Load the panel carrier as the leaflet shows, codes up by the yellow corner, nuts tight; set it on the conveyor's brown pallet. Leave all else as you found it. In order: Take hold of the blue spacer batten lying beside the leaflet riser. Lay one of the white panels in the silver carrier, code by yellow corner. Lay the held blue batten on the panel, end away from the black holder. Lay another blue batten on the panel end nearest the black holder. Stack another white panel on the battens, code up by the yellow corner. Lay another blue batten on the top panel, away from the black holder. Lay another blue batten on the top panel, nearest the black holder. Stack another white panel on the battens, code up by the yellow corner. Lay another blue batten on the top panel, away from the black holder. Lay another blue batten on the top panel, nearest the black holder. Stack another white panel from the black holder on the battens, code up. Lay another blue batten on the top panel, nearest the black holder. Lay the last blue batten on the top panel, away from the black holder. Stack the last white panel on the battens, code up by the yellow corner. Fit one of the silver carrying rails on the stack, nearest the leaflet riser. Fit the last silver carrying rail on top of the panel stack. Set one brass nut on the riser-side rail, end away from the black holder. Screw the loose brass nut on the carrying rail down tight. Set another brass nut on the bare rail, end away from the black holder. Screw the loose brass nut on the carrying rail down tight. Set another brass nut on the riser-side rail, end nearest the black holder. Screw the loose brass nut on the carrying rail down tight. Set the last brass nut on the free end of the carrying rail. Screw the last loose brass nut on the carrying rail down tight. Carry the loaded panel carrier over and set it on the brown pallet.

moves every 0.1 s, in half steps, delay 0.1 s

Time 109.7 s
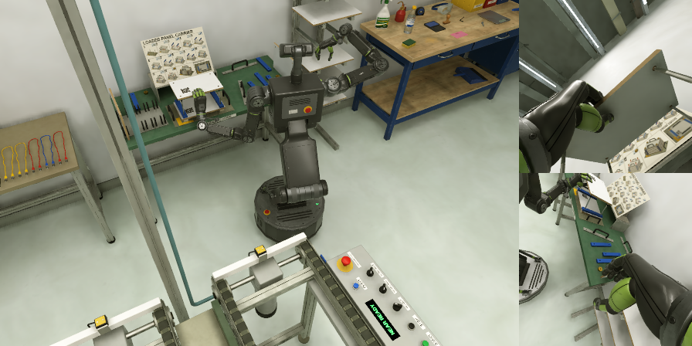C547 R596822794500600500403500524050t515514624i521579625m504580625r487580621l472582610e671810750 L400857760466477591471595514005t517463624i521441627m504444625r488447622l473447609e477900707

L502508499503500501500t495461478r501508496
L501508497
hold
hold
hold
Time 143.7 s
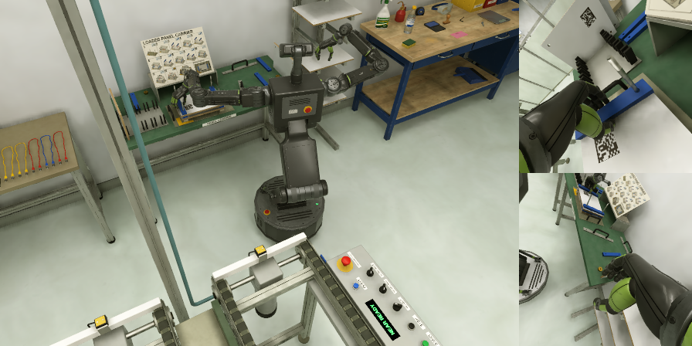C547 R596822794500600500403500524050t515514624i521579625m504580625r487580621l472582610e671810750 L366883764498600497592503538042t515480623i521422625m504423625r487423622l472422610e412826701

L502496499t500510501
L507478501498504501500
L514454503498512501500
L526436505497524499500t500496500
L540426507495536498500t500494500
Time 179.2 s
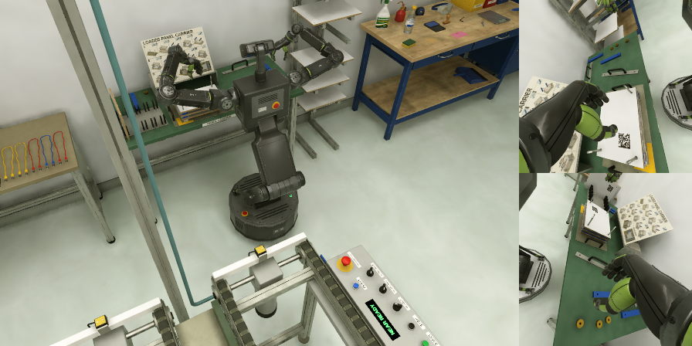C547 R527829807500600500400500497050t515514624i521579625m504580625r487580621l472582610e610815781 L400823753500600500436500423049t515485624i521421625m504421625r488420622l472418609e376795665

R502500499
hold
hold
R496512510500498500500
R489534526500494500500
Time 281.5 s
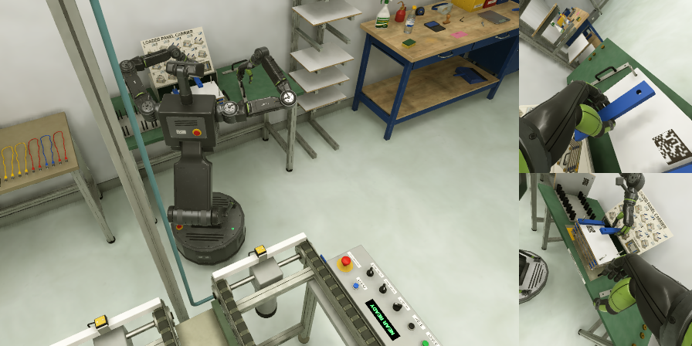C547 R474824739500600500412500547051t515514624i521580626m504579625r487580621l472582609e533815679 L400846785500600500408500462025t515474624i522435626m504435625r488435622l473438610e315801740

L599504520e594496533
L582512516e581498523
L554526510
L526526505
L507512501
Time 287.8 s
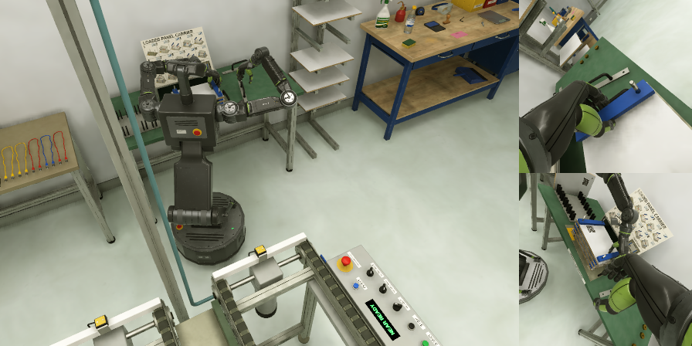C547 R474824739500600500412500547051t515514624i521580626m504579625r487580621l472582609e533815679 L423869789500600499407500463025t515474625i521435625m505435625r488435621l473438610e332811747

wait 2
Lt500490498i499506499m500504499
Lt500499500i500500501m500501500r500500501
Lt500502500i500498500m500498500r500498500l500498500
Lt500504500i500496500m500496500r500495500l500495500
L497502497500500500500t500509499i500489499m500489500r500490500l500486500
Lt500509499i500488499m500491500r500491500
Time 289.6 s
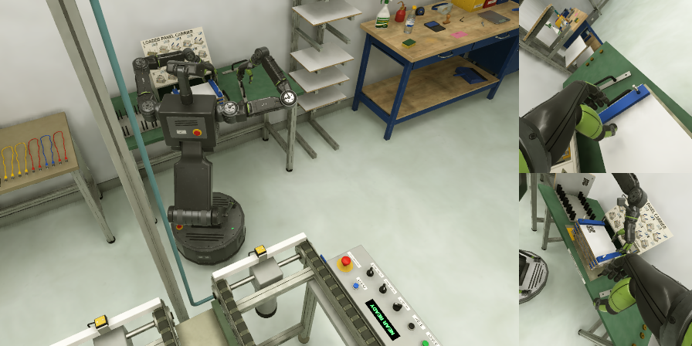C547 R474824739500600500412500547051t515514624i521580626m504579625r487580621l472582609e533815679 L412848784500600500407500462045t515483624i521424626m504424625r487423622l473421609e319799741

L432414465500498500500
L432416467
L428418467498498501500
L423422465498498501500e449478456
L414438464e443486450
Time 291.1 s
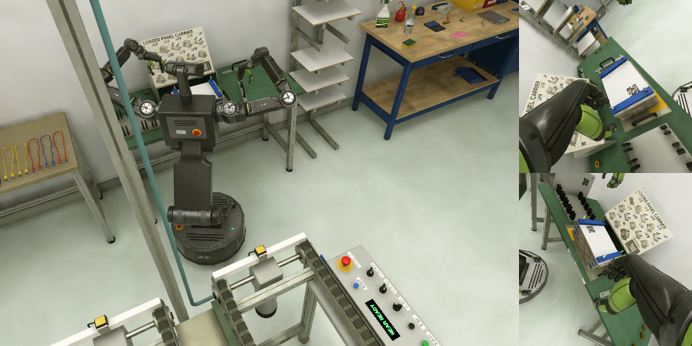C547 R473824739500600500412500547051t515514624i521580626m504579625r487580621l472582609e533815679 L337820757500600500410500455044t515483624i521424626m504424625r487423622l473421609e272809695

L396520467
L396520467
L396520467
L396520467
L396520467
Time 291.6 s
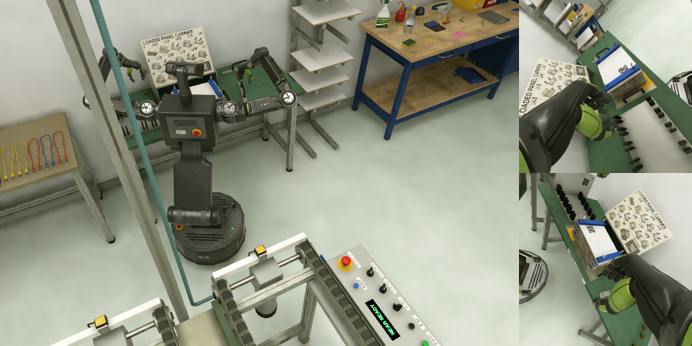C547 R473824738500600500412500547051t515514624i521580626m504579625r487580621l472582609e533815679 L308826748501600500410500455044t515483624i521424626m504424625r487423622l473421609e267820680

L398520468
L398520468
L396520469
L396520469e500516485
Re501500497 L399524470e502512490
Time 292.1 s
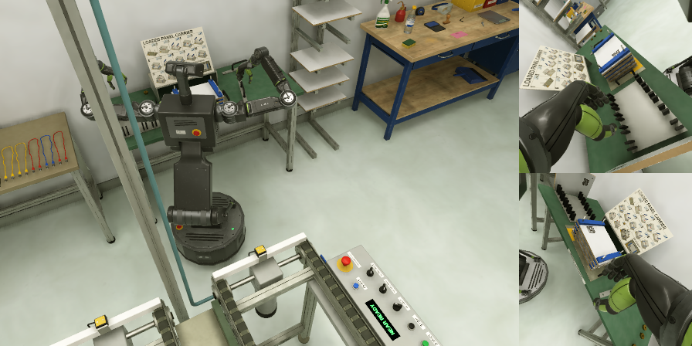C547 R473823738500600500412500547051t515514624i521580626m504579625r487580621l472582609e533816679 L280832739501600500410501455044t515483624i521424626m504424625r487423622l473421609e267826671

L403530471e501510493
L425538477
L455552486
L481542495
L496518500
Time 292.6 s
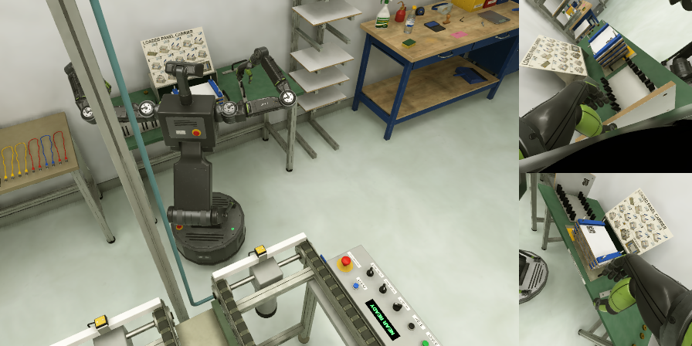C547 R473823738500600500412500547051t515514624i521580626m504579625r487580621l472582609e533815679 L260843733501600499410500455044t515483624i521424626m504424625r487423622l473421609e267829668

L503502501500498500500
hold
hold
hold
hold
L505496502
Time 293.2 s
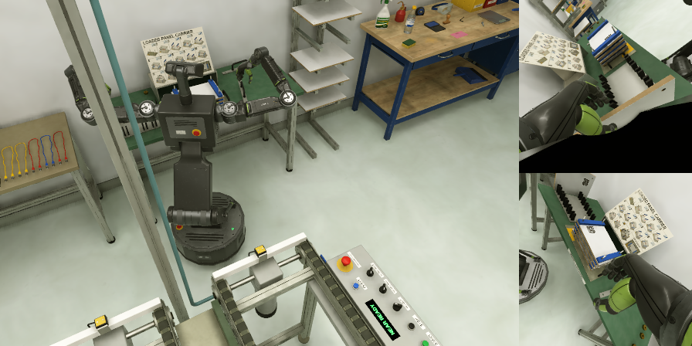C547 R473823738500600500412500547051t515514624i521580626m504579625r487580621l472582609e533815679 L260845733501600499411500455044t515483624i521424626m504424625r487423622l473421609e267829668

hold
hold
hold
L503522501501500502500t500496500i500506499m500504500r500505500l500506500
L503544503
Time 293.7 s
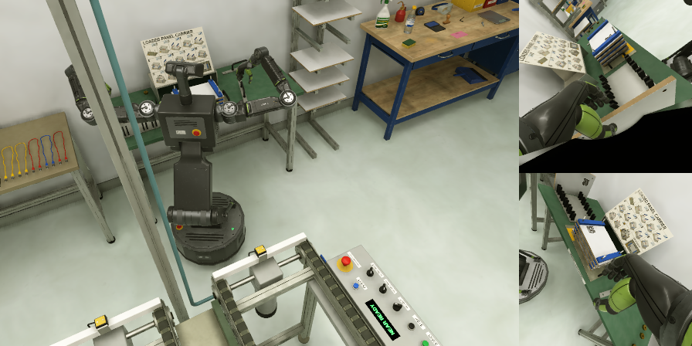C547 R473823738500600500412500547051t515514624i521580626m504579625r487580621l472582609e533815679 L260846734500600500411500455043t515482624i521425625m504424625r487424622l473422609e267829667

L503552503t500496500i500505500m500504500r500505500l500505500
L503548503501500502500t500496500i500503500m500504500r500504500l500504500
L501540502m500504500
L501530502t500496500i500502500
L502518499t500496500i500502500m499500500
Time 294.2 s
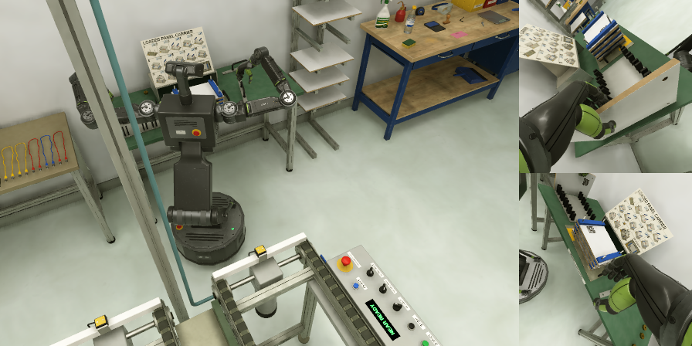C547 R473823738500600500412500547051t515514624i521580626m504579625r487580621l472582609e533815679 L260859735499600500411499455030t515477624i521431625m505431625r487431622l473429609e267831663

Lt501486497i500508499m500503499
L502498499t500496499i500502500m500501500
Lt499503501i500498501
Lt499502502i500502501m500503501r500505500l500505500
hold
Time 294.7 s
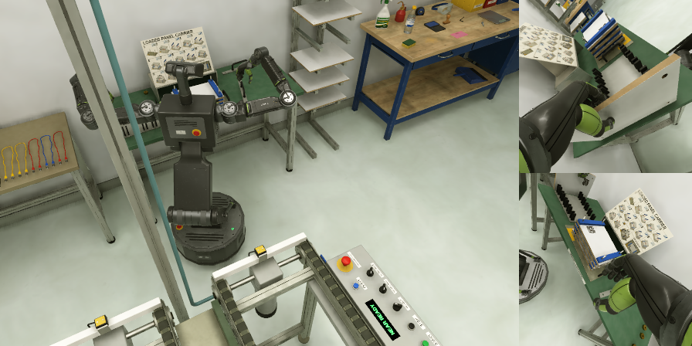C547 R473823738500600500412500547051t515514624i521580626m504579625r487580621l472582609e533815679 L260860734499600500411499455024t515473624i521434626m504433625r487432622l473430609e267831663

Lt500495500i500506500m500504500r500505500l500505500
Lt500495500i500506500m500505500r500505500l500505500
Lt500495500i500506500m500505500r500505500l500505500
Lt500495500i500507500m500505500r500506500l500505500
Lt500500499i500503500m500505500r500506500l500505500
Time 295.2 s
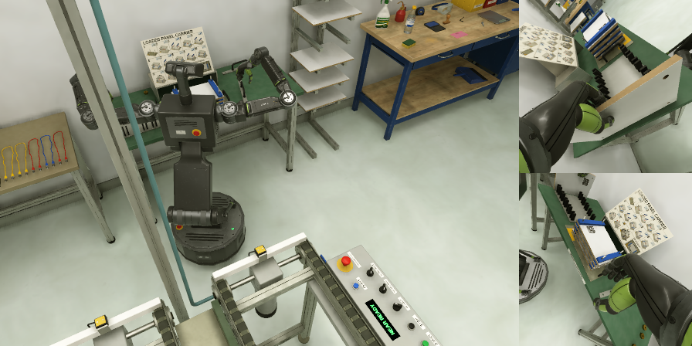C547 R473823738500600500412500547051t515514624i521580626m504579625r487580621l472582609e533815679 L260860734499600500411499455010t515466625i521442626m504440625r487441622l473439609e268831663

Li500501499m500505500r500506500l500505500
Lm500505500r500506500l500505500
Lt500499500m500505500r500500499l500505500
Lt501489498i500506499m500501499r501502499l500504500
Lt503472490i499515495m500504497r501504498
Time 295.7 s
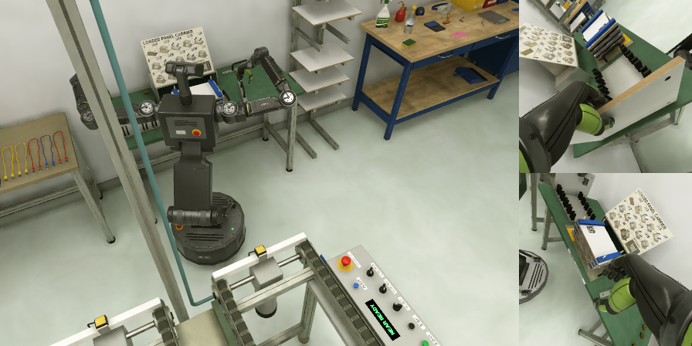C547 R473823738500600500412500547051t515514624i521580626m504579625r487580621l472582609e533815679 L260860734499600500411499455009t515469625i521444625m504445626r487445622l472446609e267831663

Lt505459479i498522490m500509494r501505498
Lt506457476i498523488m501511494r501506497l501503499
Lt506456476i497525488m501512494
Lt506457476l501504499
Li498525487
hold
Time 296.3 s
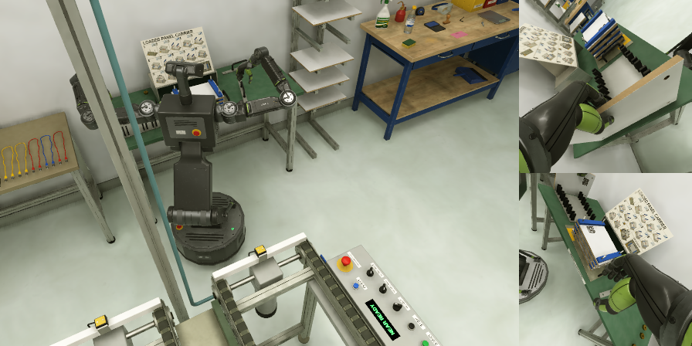C547 R473823738500600500412500547051t515514624i521580626m504579625r487580621l472582609e533815679 L260860734499600500411499455006t515467624i521446626m504446625r488446621l472447610e267831663

hold
L502470499
L502442499
L503426501
L504420500i498528485r500502499
L506420500500498500500
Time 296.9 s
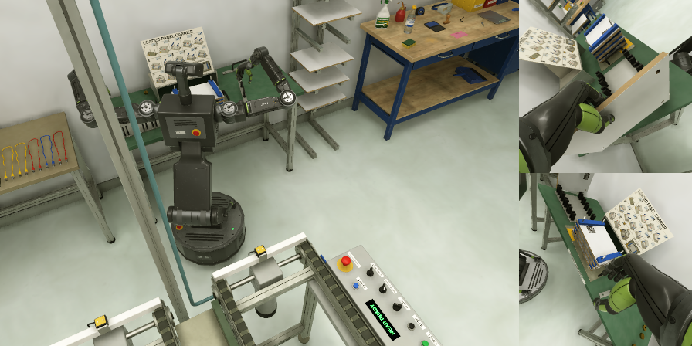C547 R473823739500600500412500547051t515514624i521580626m504579625r487580621l472582609e533815679 L260849734499600500411499455005t517465624i521444626m504446625r488448620l473450609e267829667

L510426502503496497500
L519438509508490492500
L533450517513484488500t503458476e501506502
L541454520516480487500e501514493
L543456519519478483500
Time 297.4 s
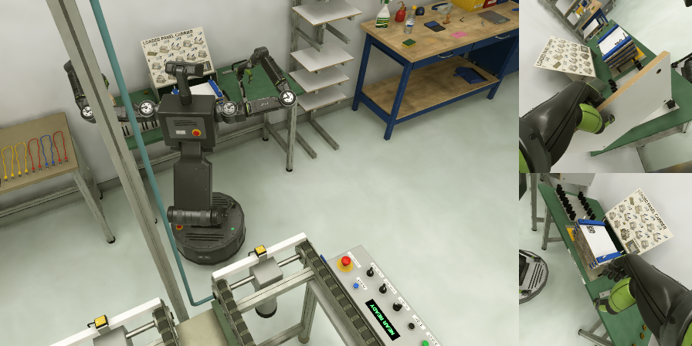C547 R473824739500600500412500547051t515514624i521580626m504579625r487580621l472582609e533816679 L265833738506600507416508447005t517465624i521444626m504446625r488447620l473449609e267828669

L549452523523474482500
L555450527524470479500
L562442531527466476500t502459476r500502500l501502499
L571438536532464472500
L574436539533462471500e507532475
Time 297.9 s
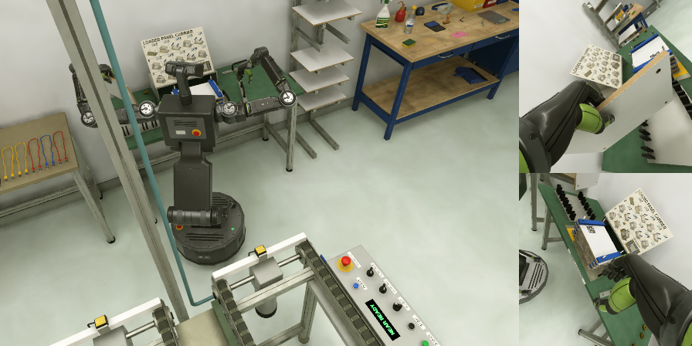C547 R473823738500600500412500547051t515514624i521580626m504579625r487580621l472582609e533815679 L280820746519593532437536431005t517465624i521444626m504446625r487447621l473449609e268834662

L574434539533460471500t501459477i497529485r501503499l502501499e507530480
L574436539533460471500e506520482
L574440537532460472500e503510486
L567444531529466475500
L556452527527472480500
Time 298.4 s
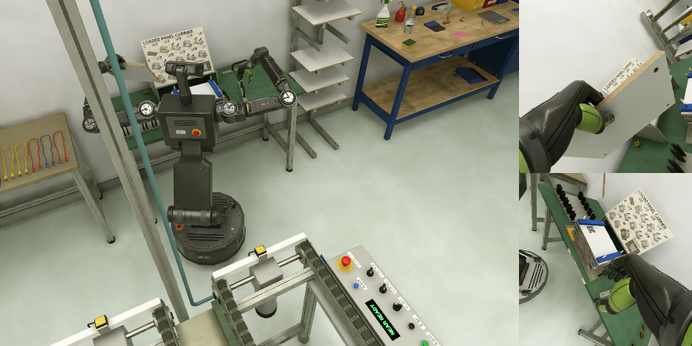C547 R473824738500600500412500547051t515514624i521580626m504579625r487580621l472582609e533815679 L300804758523574564477567430005t517464624i522443627m504446625r488447621l474449609e269837659

L532470515517484489500i497530484r500503499l501501500
hold
L499496498t500460478
hold
L501494497504500498500
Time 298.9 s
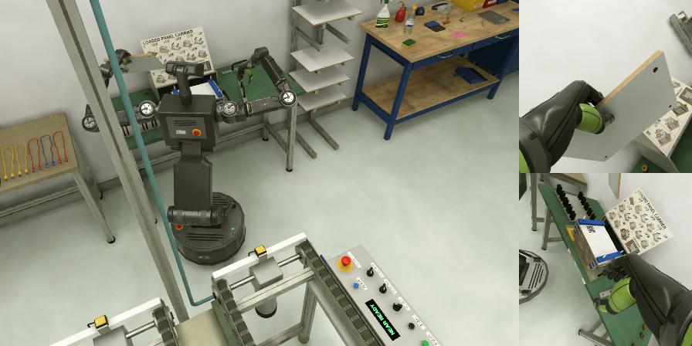C547 R473823739500600500412500547051t515514624i521580626m504579625r487580621l472582609e533815679 L305799761521566572488575435005t517464624i521443627m504445625r488447621l474448609e268836659

hold
B497498503
B489490512
Lt499461478i497531483r500504499l501502499 B478480526
B469471537
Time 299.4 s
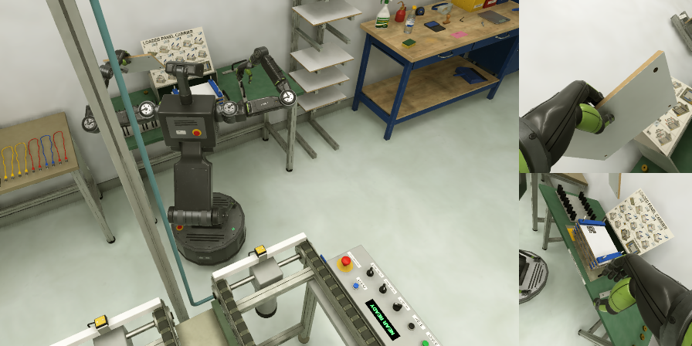C547 R472824739500600499411501545051t515514624i521580626m504579625r487580621l472582609e536815679 L304800758520566573491575435005t517464624i521443627m504445625r488447622l474448609e272836649

B462464545
B459461548
Lt499461478r501505498 B460462548
B465467542
B473475532
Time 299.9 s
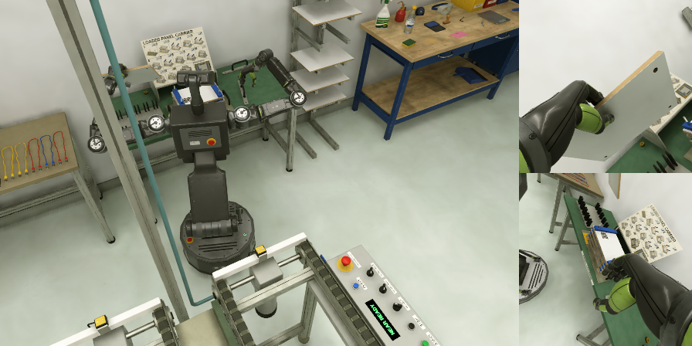C547 R479823726500600500404500530051t515514624i521580626m504579625r487580621l472582609e550815681 L310798716506565576501576435005t517464624i521443626m504446625r487448622l474448609e295836607

B483485520
L492502508
Lt498461478l502502499
hold
hold
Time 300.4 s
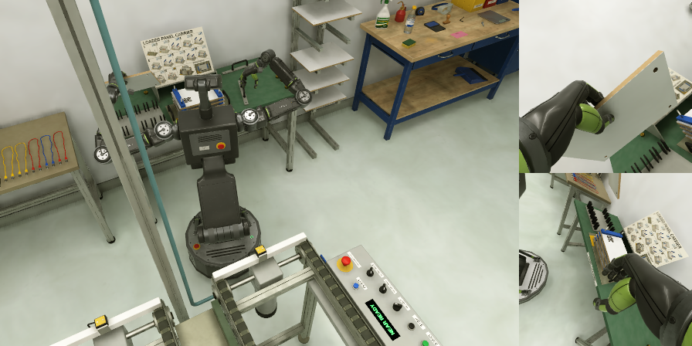C547 R479824725500600500403500525051t515514624i521580626m504579625r487580621l472582609e552815682 L311799707503566575505575434005t517464624i521443626m504446625r487448622l474448609e300836599

hold
hold
hold
Lt497461478l501501499
hold
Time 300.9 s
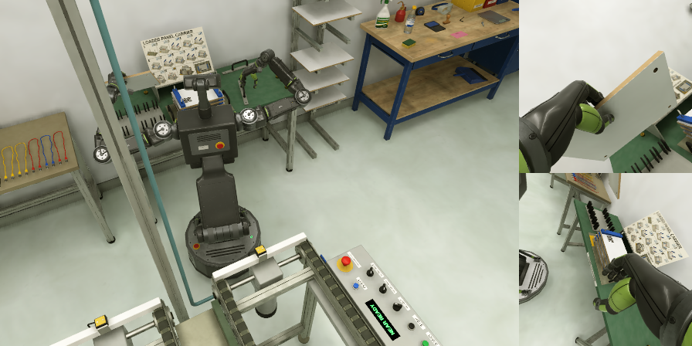C547 R480823725500600500403500525051t515514624i521580626m504579625r487580621l472582609e553815682 L312799706503565576504575435005t517464624i521443626m504446625r487448622l474448609e300836599

hold
L522496521491510510500
L543498547481520523500
L562500567475526530500
L571500579472528531500
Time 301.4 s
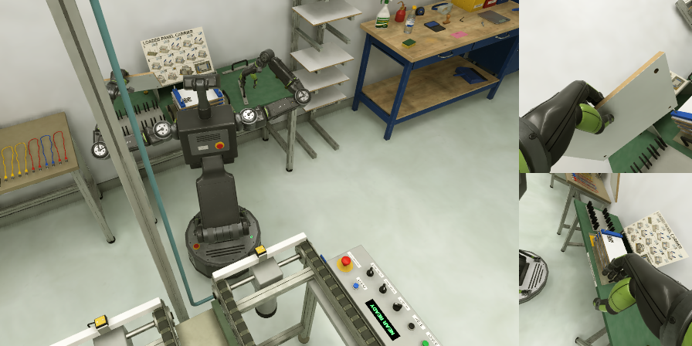C547 R480823725500600500403500525051t515514624i521580626m504579625r487580621l472582609e552815682 L317800713502573569490568428005t516465624i521443626m504445625r487448622l474447608e296827609

L577500583475528534500
L579504582484522535500
L578508578503510533500t496461479i497532482r501506497l500501500
L574512575522502532500e509462563
L575516573533498532500e513468562
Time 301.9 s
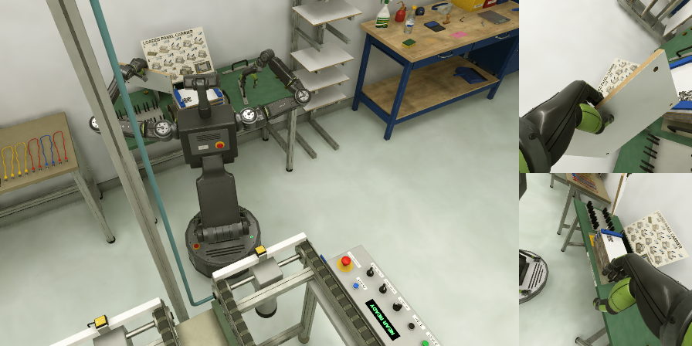C547 R480824726500600500403500525051t515514624i521580626m504579625r487580621l472582609e552815682 L337803736489580558458550424005t516465624i521444626m504445626r487448622l473447609e295810634

L575516573537496532500e515478574
L576518575539496532500i497531483r502507497l502503499
L577518576539496532500
L575520573540496529500
L576526564542496524500
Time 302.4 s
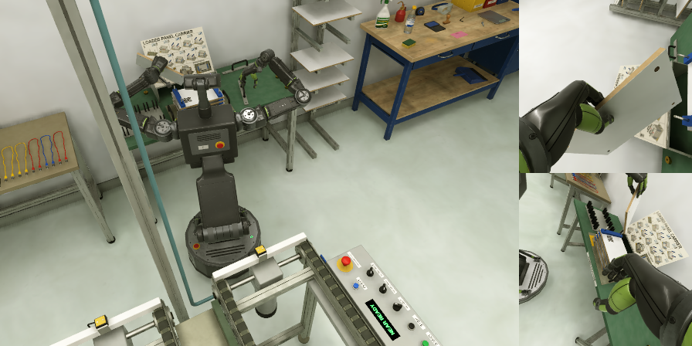C547 R480824725500600500403500525051t515514624i521580626m504579625r487580621l472582609e553815682 L357808758467552579444557439005t516465624i521444626m504446625r487447622l473447609e302808659

L576542538545496510500
L574556511550498495500m500511495e538584577
Re498498501 L574566491554500484500e543600567
L575572482556502479500e557614565
L577576481557502476500e567620559
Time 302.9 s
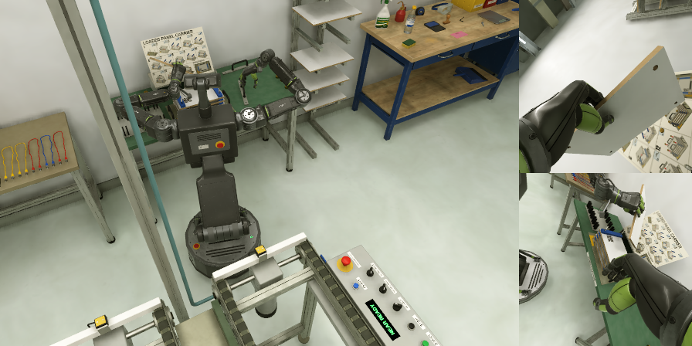C547 R480824725500600500403500525051t515514624i521580626m504579625r487580621l472582609e553815681 L377823765464516592448578466005t515466624i521445626m503446626r488447622l473447609e313831680

L577576481557502476500e585614554
L577576481555502477500
L573578483553502481500
L555568486540502486500
L534558488527502491500
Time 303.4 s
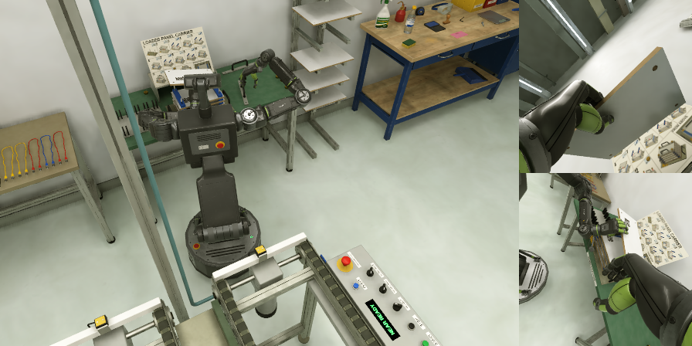C547 R480824725500600500403500525051t515514624i521580626m504579625r487580621l472582609e553815681 L398844761466480592467594509005t515466624i521445626m503446626r488448622l473447609e338859691

L514536492516502496500
Le515504505
hold
hold
L499496498
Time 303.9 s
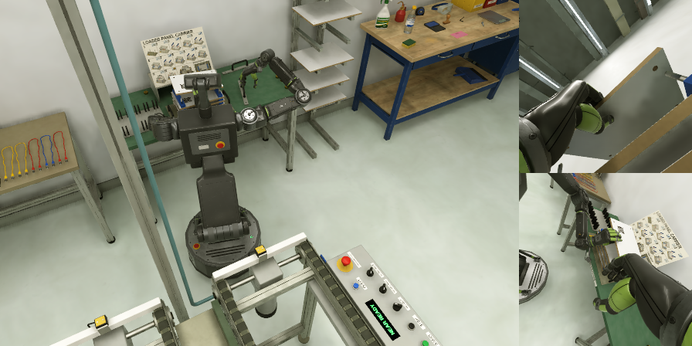C547 R480824725500600500403500525051t515514624i521580626m504579625r487580621l472582609e553815681 L401850760466473590471594517005t515466624i521445626m503446626r488448622l473447609e343862691

hold
L497496497
L494496496m502511493
hold
hold
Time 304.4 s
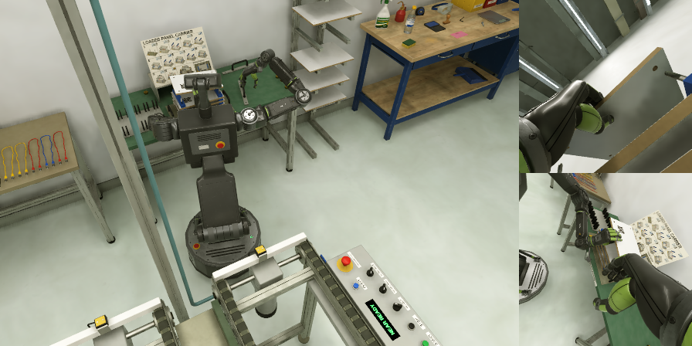C547 R480824725500600500403500525051t515514624i521580626m504579625r487580621l472582609e553815681 L400850760466473590471594517005t515466624i521445626m504446626r488448622l473447609e342862691

Li497531482m501510494l501503499
hold
L498498496502498499500
L501508497503494497500
L504516498503490492500
L506516498504490490500
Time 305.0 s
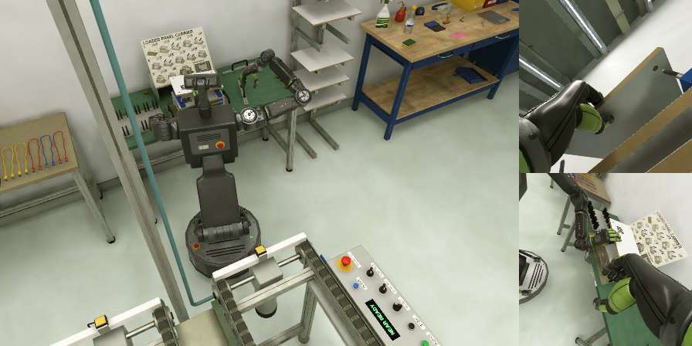C547 R480824725500600500403500525051t515514624i521580626m504579625r487580621l472582609e553815681 L401853760461475589473595516005t515466624i521445626m504446626r488448622l473447609e346864691

L505512496503492492500
L500504496e513516495
Le504510494
hold
hold
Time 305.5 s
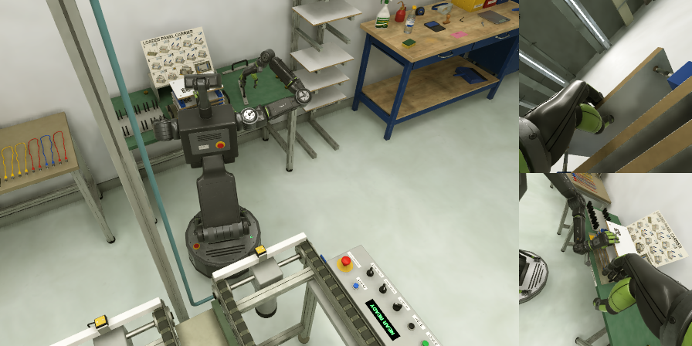C547 R480824725500600500403500525051t515514624i521580626m504579625r487580621l472582609e553814681 L401855760457476587476596515005t515466624i521445626m504446626r488448622l473447609e349868690

L499500498502500499500
Le502510495
L498500496
L496500495e501512491
L497502497
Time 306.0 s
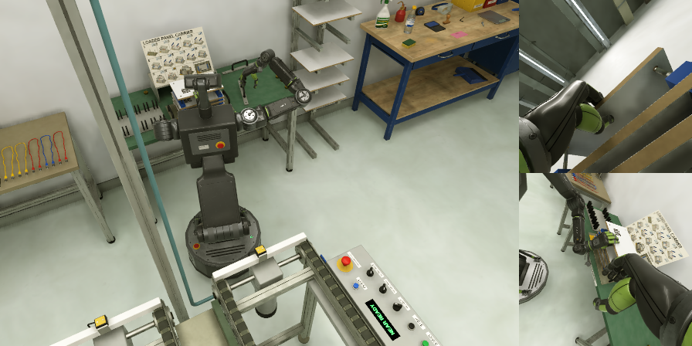C547 R480824725500600500403500525051t515514624i521580626m504579625r487580621l472582609e553815681 L401856760457476587477596515005t515466624i521445626m504446626r488448622l473447609e349870688

L498506496502502499500
L498506496m500510495l502503499
L499506498
hold
hold
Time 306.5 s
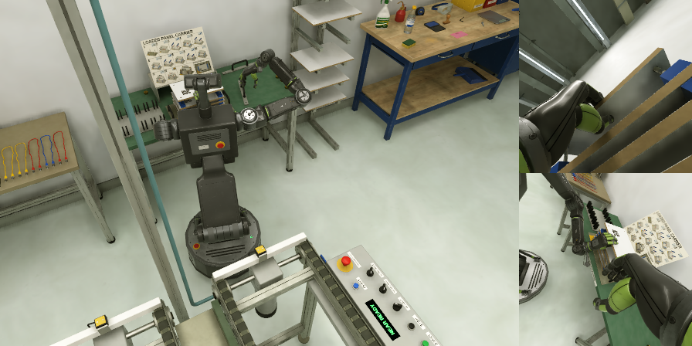C547 R480824725500600500403500525051t515514624i521580626m504579625r487580621l472582609e553815681 L401858760457477587478596515005t515466624i521445626m503446626r488447622l474446609e350872687

hold
L497494499494500502500
L497492499488500503500
L497500499
L497510499500500500500
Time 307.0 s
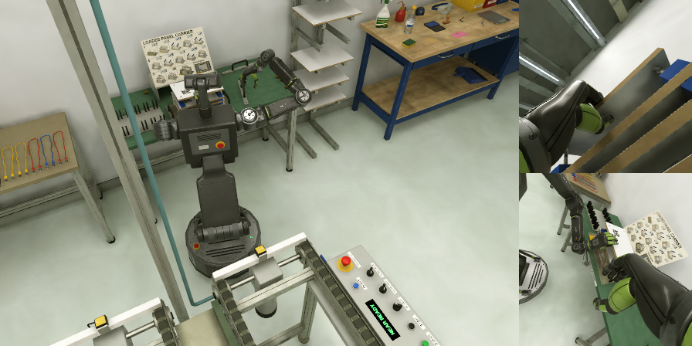C547 R480824725500600500403500525051t515514624i521580626m504579625r487580621l472582609e553815681 L401859760458482589477597509005t515466624i521445626m503446626r488447622l474447609e348871687

hold
hold
hold
L497496499
L499498498499500498500t498470487i498524488m501508496r501506497l501503499
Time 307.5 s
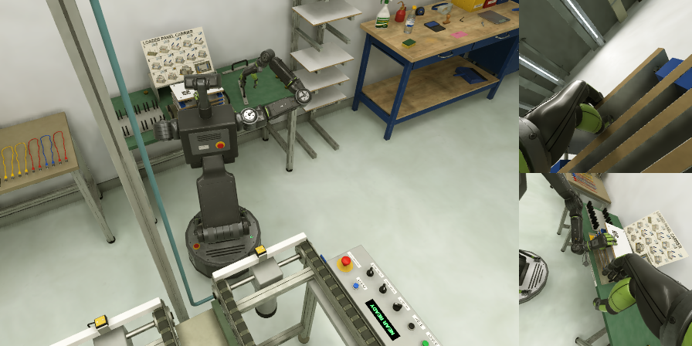C547 R480824725500600500403500525051t515514624i521580626m504579625r487580621l472582609e553815681 L401860760457482589477597508005t515466624i521445626m503446626r488447622l474446609e349872687

L499498498492500497500t498489497i499509497m501503499r500502499l500501500
L497496499487500495500t500501500i500499500m500499500r500499500l500499500
L497496499486500493500t500503500i500497500m500497500r500496500l500497500
L497496499486500493500t499504500i500495500m499495500r500495500l500494500
L497498497484500492500t499504499i500492499m500492499r500491499l501493500
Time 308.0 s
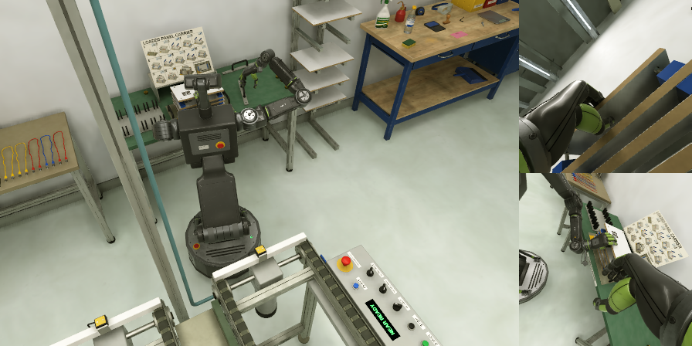C547 R480824725500600500403500525051t515514624i521580626m504579625r487580621l472582609e553815681 L401860760457495590483598497013t515470625i521442626m503443626r488444622l473443609e348873686

L497500497482500492500i500495499l500493500
L499502498482500492500t499500500m501497500l499494500
L499500498484500492500t500494500i500501500e499498503
L498500496484500492500t500492499i500501500
L498500496484500492500t500490499
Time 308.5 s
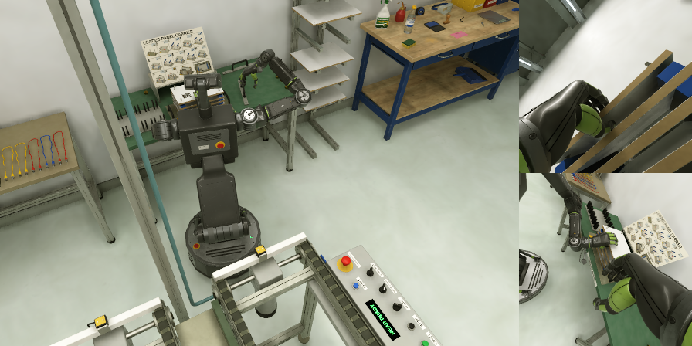C547 R480824725500600500403500525051t515514624i521580626m504579625r487580621l472582609e553815681 L401862760457514589490597480023t515476625i521437625m504437626r488437621l473435609e347873685

L500502496483500490500t500490499
L500504494483498490500t500491498
L501508491488498492500t500492498
L504512488493500494500t500492498
L507508480496500495500
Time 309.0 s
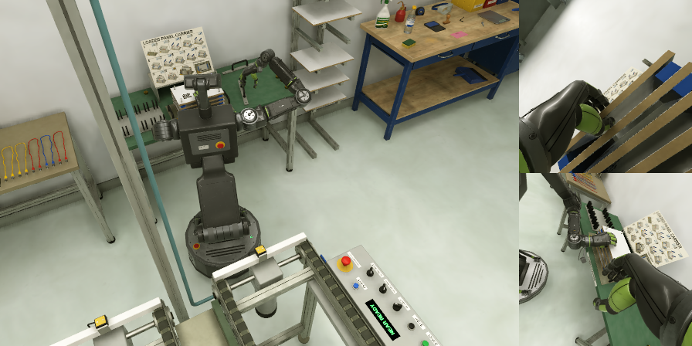C547 R480824725500600500403500525051t515514624i521580626m504579625r487580621l472582609e553815681 L401865759458528586498595468015t515468624i521438625m504438626r488437621l473435609e348875684

L511504469t500496499
L514500462t500499499e507506497
L517496456t499500500
L519494451t499500500
L521496450t500499500
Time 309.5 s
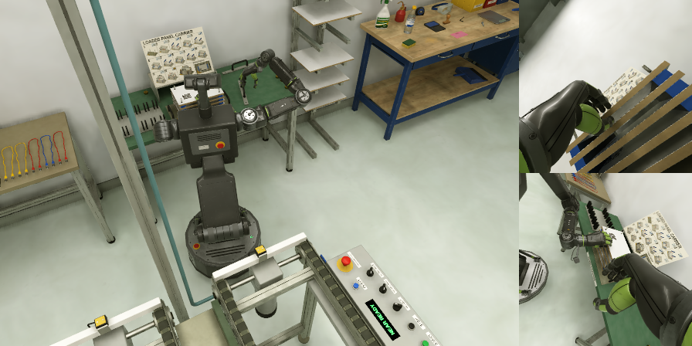C547 R480824725500600500403500525051t515514624i521580626m504579625r487580621l472582609e553815681 L406866749458530586499594467014t515467624i521438625m504438626r488437621l473435609e350878682

L513498469t500501500e512518487
Lt501502500
hold
hold
hold
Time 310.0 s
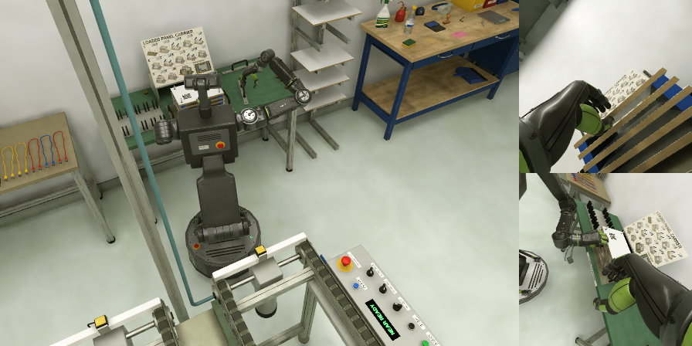C547 R480824725500600500403500525051t515514624i521580626m504579625r487580621l472582609e552815681 L408866746458530586499594467016t515469624i521438625m504438626r488437621l473435609e352880680

hold
R496518517500494500500 L494466496497502499500t500513500i500487500m500487499r500488500l500489500
R493542542500486500500 L487438495492506497500t500517500i500483500m500484499r500485500l499484500
R490560560500480500500 L468440496476514490500m500486500r500485500l500486500
R487568568502478499500 L448456495460524482500t500507500e431470496
R487572573502478499500 L438468491451530481500r500497500e414462486
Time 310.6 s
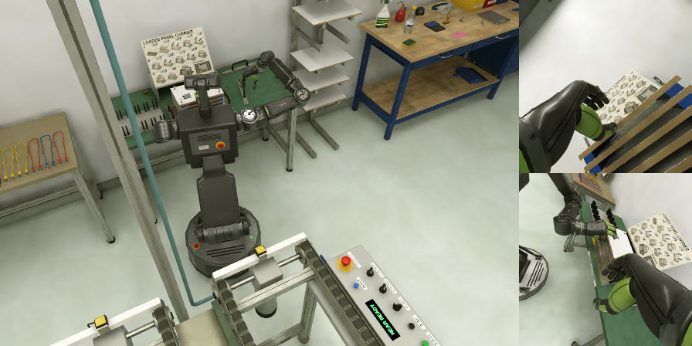C547 R479834735499600499401500514051t515514624i521580626m504579625r487580621l472582609e549816688 L403856745467543584501589455047t515484624i521422625m504422625r488422621l472420610e343875681

R488572570502478499500 L437478489450532484500m500499500
R490568565502478499500 L443478487452532489500e419460473
R493564561501480497500 L446472485456532492500
R492554555502482499500 L449458482459534495500
R492544544502486499500 L449444476462536498500
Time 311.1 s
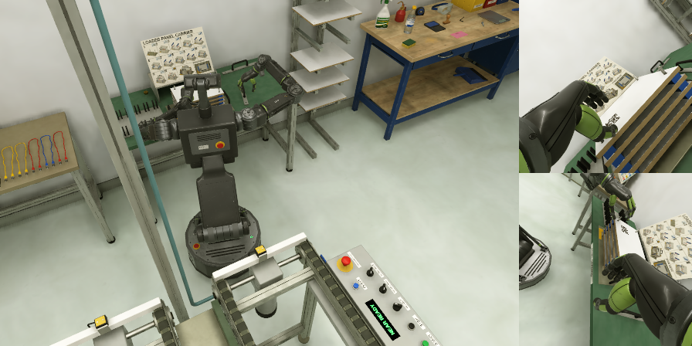C547 R476853754500600499400500493051t515514624i521580626m504579625r487580621l472582609e541820701 L389850742495578562490562422050t515486624i521421625m504421625r487420621l472419610e320862674

R494534533502490499500 L449436471465538499500
R497516514502494499500 L450428469467540503500
R498502501 L450424469467542505500
L448418467464544508500
L445416466464546513500
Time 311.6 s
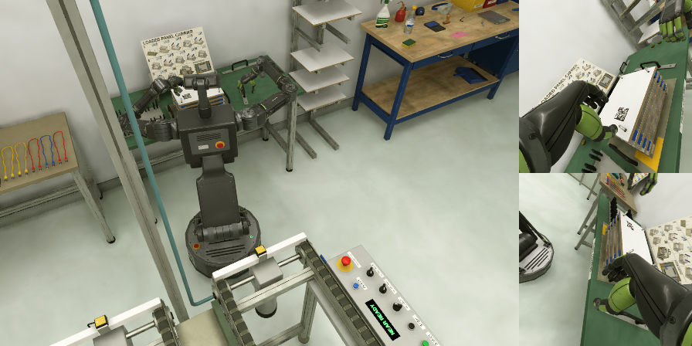C547 R475859760500600500401500486051t515514624i521580626m504579625r487580621l472582609e537822704 L375832734510594533458534416050t515486624i521421625m504421625r487420621l472419610e307840669

L443418461465546514500
L443430452468546517500
R499496498 L443460435477536514500
L441496420485526511500e467478446
L440522412490516508500e452490410
